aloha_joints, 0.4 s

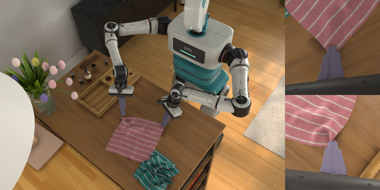R joints 100 41 -100 97 -93 64 -155, 569 -144 984, 34 21 -92, 53 -85 0, 0. L joints 94 34 -95 112 75 -75 59, 482 75 956, 32 -13 -94, -37 -93 1, 0. Torso joints 378. Base. Camera 1119 608 2344, -42 -44 -80, -63 77 -9
[1.639, 0.594, -1.660, 1.955, 1.309, -1.306, 1.027, 0.00, 1.748, 0.724, -1.752, 1.694, -1.617, 1.116, -2.705, 0.00, 0.378, 0.000, 0.000, 0.000]

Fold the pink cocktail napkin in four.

[1.636, 0.594, -1.663, 1.954, 1.309, -1.306, 1.026, 0.00, 1.736, 0.720, -1.752, 1.684, -1.626, 1.099, -2.717, 0.00, 0.378, 0.000, 0.000, 0.000]
